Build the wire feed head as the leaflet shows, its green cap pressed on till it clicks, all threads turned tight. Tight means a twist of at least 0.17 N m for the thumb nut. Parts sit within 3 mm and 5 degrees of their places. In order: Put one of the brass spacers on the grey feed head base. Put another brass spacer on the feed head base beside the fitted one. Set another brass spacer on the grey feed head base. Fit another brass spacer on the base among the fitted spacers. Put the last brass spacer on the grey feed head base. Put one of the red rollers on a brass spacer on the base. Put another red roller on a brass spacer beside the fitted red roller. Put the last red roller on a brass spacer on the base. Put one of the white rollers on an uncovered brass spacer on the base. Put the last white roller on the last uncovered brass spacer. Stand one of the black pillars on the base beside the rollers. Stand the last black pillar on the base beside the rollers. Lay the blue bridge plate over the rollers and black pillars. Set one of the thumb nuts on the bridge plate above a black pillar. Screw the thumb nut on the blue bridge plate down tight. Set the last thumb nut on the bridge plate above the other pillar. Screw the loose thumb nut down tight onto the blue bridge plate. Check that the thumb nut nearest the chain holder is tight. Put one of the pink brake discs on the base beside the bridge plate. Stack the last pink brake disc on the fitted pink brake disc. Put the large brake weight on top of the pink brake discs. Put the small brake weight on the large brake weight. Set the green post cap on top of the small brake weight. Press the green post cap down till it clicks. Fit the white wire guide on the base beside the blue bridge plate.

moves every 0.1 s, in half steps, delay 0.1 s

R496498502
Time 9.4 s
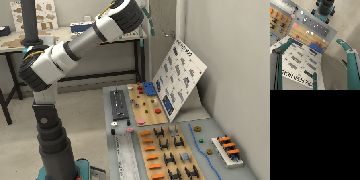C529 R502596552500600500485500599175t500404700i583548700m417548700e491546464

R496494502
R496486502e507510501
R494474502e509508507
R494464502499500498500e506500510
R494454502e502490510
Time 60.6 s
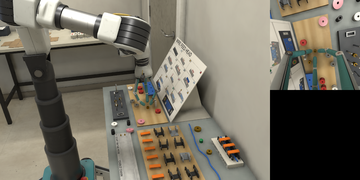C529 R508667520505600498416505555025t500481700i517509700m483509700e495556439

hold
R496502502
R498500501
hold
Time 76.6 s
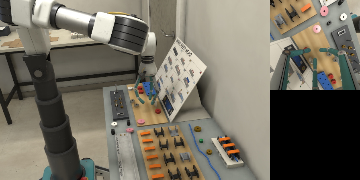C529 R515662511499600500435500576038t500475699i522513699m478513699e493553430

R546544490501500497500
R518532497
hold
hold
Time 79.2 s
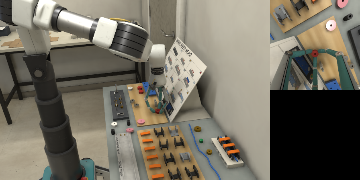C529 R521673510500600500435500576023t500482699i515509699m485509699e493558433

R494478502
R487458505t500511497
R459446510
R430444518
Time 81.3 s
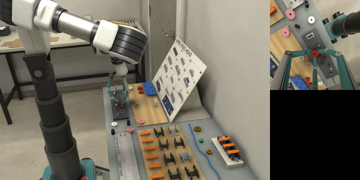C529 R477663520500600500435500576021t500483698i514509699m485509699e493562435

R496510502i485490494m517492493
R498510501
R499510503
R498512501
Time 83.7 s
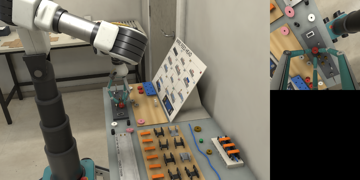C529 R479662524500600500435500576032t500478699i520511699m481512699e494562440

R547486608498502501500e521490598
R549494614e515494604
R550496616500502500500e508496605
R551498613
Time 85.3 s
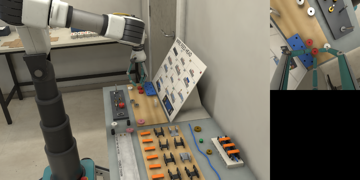C529 R500667570500600500438500578034t500477700i521512700m479512700e493566483

hold
R496502502
R496504502
R496510502
R499512503
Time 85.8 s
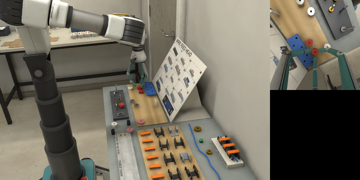C529 R500668570500600500438500578034t500477700i521512700m479512700e493566483

R499514503
R499514503
R498514501
R498512501
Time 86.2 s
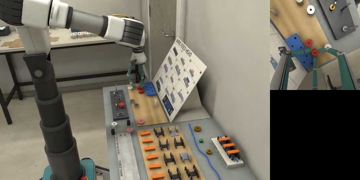C529 R500671570500600500438500578034t500477700i521512700m479512700e492568484

R498508501
R498504501
hold
hold
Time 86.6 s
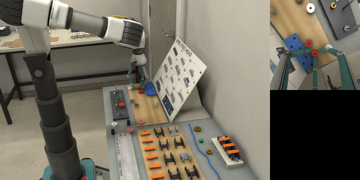C529 R500672570500600500438500578034t500477700i521512700m479512700e492569484

hold
Rt500505500i495497500m505497500
hold
Rt500505500i495497500m505497500
Rt500505500i495497500m505497500
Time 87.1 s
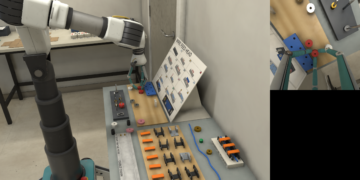C529 R500673570500600500438500578025t500481700i517509700m484509700e492569484

Rt500503499i495498498m504498499
Rt500508497i489494496m510494496
Rt500512495i483490493m517491493
Rt500514495i482489492m518490492
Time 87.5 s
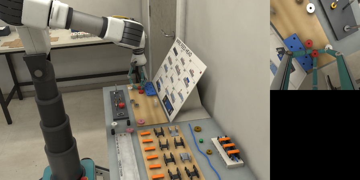C529 R500672570500600500438500578022t500483699i515509700m484509700e492569484

R496488500t500512496
R494470496i482489493e510480494
R482454477500498500500
R466448449500496500500i483490493
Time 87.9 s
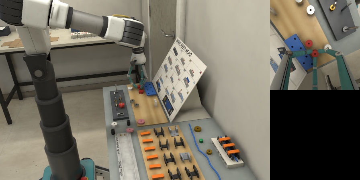C529 R499669569500600500437500578021t500483699i515509699m485508699e493566482

R449456424500494500500
R440468406500492500500
R435478399498492501500
R434482397498492501500
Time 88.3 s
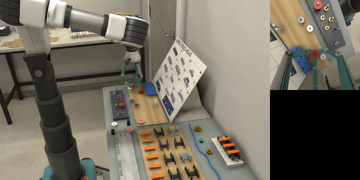C529 R491663556500600500435500576021t500483699i515509699m485508699e496563470

R435484399498492501500e503486408
R435486399e498486412
R440490412498494501500
R452494431
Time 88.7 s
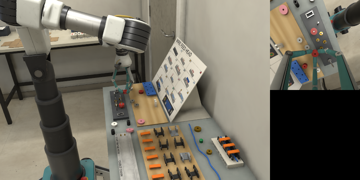C529 R480660538500600500431500573021t500483699i515509699m485508699e497561454

R469500456499496503500
R483506479
R493508494i484489493m518491493
hold
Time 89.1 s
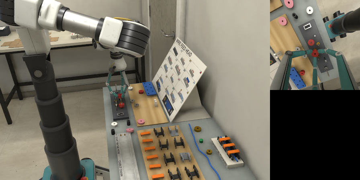C529 R475661530499600500430500571021t500483699i515509699m485508699e495561445

R499504503
hold
hold
R498500501
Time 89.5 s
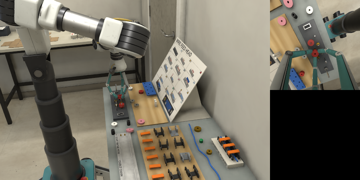C529 R475662530499600500430500571021t500483699i515508699m485509699e495562445

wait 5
R499498503
R499502503
R499506503
R498510501
R498510501
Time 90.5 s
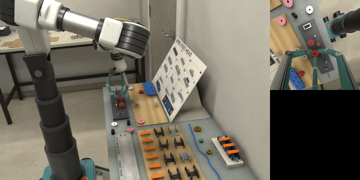C529 R475662530499600500430500571021t500483699i515508699m485509699e495562445

R498510501
R498510501
R496510502
R496510502
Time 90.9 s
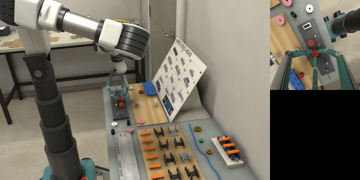C529 R475664530499600500430500571021t500483699i515508699m485509699e495564445

R499510503
R499512503
R498512501
R496510502i482490493
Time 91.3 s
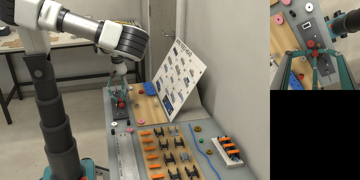C529 R475667530499600500430500571021t500483699i515508699m485509699e494565446

R496506502
hold
hold
R498498501499502498500t500509497i487492495m513493495
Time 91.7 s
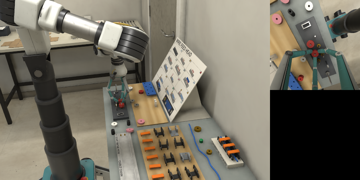C529 R475668530499600500430500571021t500483699i515509699m485509699e494566446

Rt500503500i496497499m505497499
Rt500499500i501500500m499500500
Rt500499500i501501500m499501500
R499496503t500498500i501501500m499501500
R499490503t500498500i502501500m499501500
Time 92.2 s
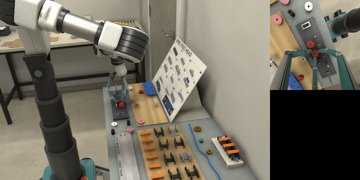C529 R475668530500600499431500572025t500481699i517510700m483509699e494566446

R504476509t500497500i503501500m497502500
R512462519i503502500
R538462545500504500500t500498500
R561470570500506500500t500498500m499501500
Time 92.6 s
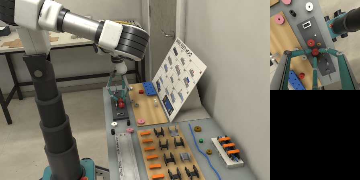C529 R476665531500600500431500572031t500478699i519511700m481511699e495564446

R578482589500508500500
R583492598500508500500m499500500e509488581
R586500599501510497500e504494589
R581510592501510497500
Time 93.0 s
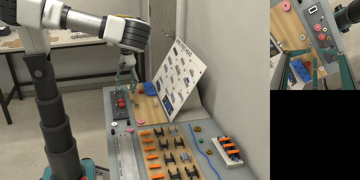C529 R488661545499600499434500575034t500476699i520512700m480512699e497561458

R562522572
R539532547501506497500
R518528523
R506516508
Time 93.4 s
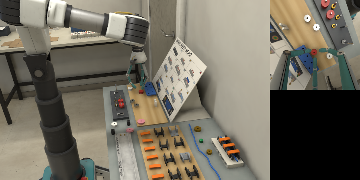C529 R501666559500600499438500578034t500476699i520512700m479512699e496564472

R501506502
R498502501
R498500501500500500500
hold
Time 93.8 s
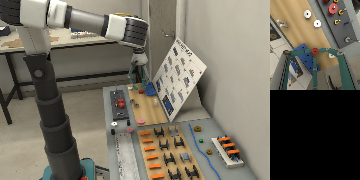C529 R502667559501600500438501578034t500476699i520512700m479512699e495564472

hold
R498502501t500501500i499499500m501499500
R496506502t500503499i494496498m506497498
R496510502t500501500i499499500m501500500
R497512503t500503500i495497499m505497499
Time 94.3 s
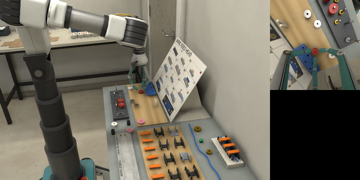C529 R502668559501600500438500578031t500478699i519511699m481511699e495565472

R499514503t500499501i503502501m498501501
R496516502
R496514502
R498512501
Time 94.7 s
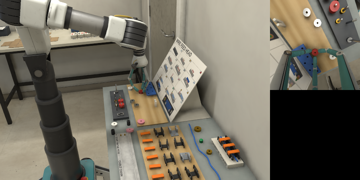C529 R502671559500600500438500578031t500478699i519511699m482511699e495567473

R498508501
R498506501
hold
hold
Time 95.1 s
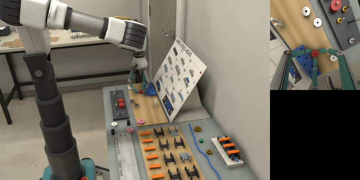C529 R502673559501600500438501578031t500478699i519511699m481511699e494568473

hold
Rt500503500i498499500m502499500
Rt500505500i496497500m504498500
Rt500505500
Rt500505500i496498500m504498500
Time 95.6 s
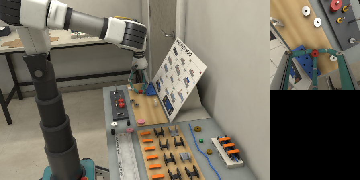C529 R502673559501600500438500578025t500481700i517509700m484510700e494568473

Rt500503499i496498499m503498499
Rt500507497i490494496m510494496
Rt500512495i484490493m516490493
Rt500513495i482490493m518490493
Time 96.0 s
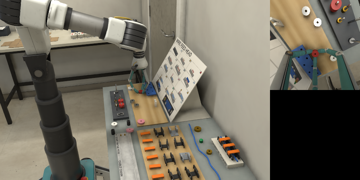C529 R502673559501600500438500578023t500483699i516509699m485509699e494568473

R498494501
R496480500500498500500
R487462495500496500500t500511497
R466450479500492500500
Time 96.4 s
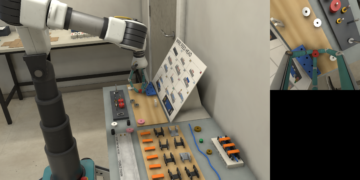C529 R501670559501600500437500578021t500484698i516509699m485508699e495566472

R441446462500488500500e515468453
R420456446500484500500e512472441
R408466438500484500500
R404478435498484501500m518492494
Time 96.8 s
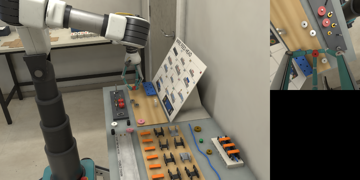C529 R491663552501600501432500573021t500484698i516509699m485508699e497562466

R408482440498486501500
R425488453498488501500
R444496464498492501500
R466504481
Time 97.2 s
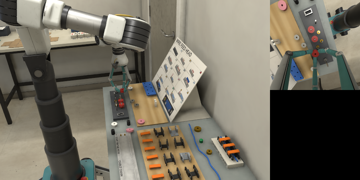C529 R476660542501600500426501567021t500484698i516509699m485509699e497561457

R484506493
R494506500
R496504502i482490493m519493493
R498504501
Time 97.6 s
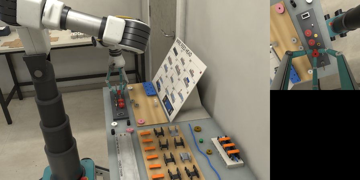C529 R474661540501600500425501566021t500484698i516509699m485509699e496563455

R498502501
hold
R499500503500498500500i481492493m517490493
hold
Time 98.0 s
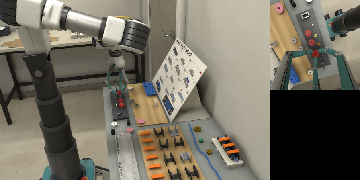C529 R474662540501600500425501566021t500484698i516508699m486511699e496563456

Rt500510497i480494493m517489493
R496498502
hold
R498498501
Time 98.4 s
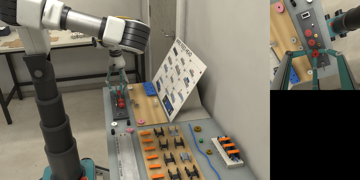C529 R474662540501600500425501566021t500484698i515510699m485509699e496563456

R500498500i482490493m519493493
R500502500
R500506500
R498510501
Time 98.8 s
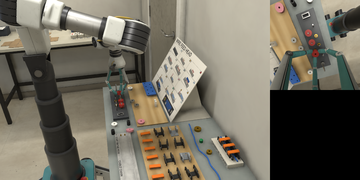C529 R474662540501600500425501566021t500484698i515510699m485509699e496563455

R498510501
R496510502
R496510502
R498510501
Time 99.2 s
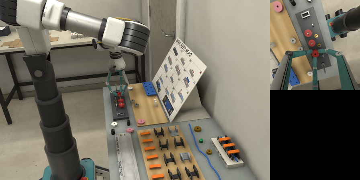C529 R474664540501600500425501566021t500484698i515509699m485509699e496564455

R498510501
R498512501
R498512501
R498512501
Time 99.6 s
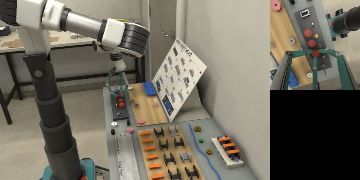C529 R474666540501600500425501566021t500484698i515509699m485509699e495565456

R496510502
Rm519493493
hold
R498500501
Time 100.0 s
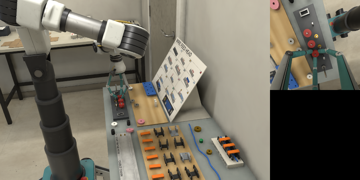C529 R474668540501600500425501566021t500484698i515509699m485509699e495567456

hold
hold
R499498503500502500500t500505499i490495497m510496497
R499498503500504500500t500499500i500500501m500499500
